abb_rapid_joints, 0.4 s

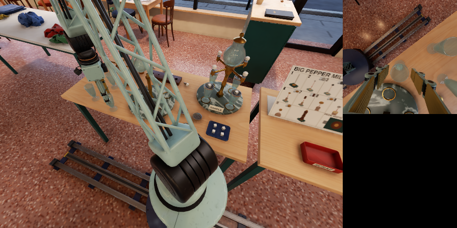R joints 27 33 120 0 27 -71, 607 -290 118, 0 0 -100, 70 -71 0, 78. Torso joints 54. Base. Camera 9 140 727, 24 -58 -78, -93 -38 0
MoveAbsJ [26.6,32.8,119.8,-0.1,27.4,-71.0], vmax, fine, tool0;
g_MoveTo 78.2;
Set_torso [54.1];
Set_base [0.0,0.0,0.0];

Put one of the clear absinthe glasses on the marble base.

MoveAbsJ [26.8,32.7,120.0,0.7,27.0,-71.8], vmax, fine, tool0;
g_MoveTo 50.6;
